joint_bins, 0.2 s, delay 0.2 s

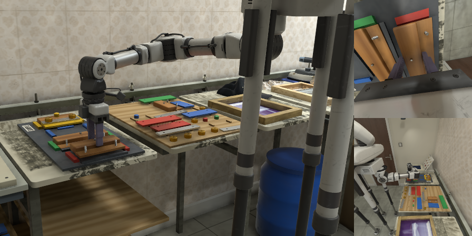R joints -13 83 -95 100 83 -87 -157, 470 459 51, 0 0 -100, -100 -1 0, 47. Torso joints 667. Base. Camera -613 927 478, 78 -56 -29, -58 -82 3

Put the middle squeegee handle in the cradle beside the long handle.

128 126 127 127 126 129 128 87 128 128 128 128
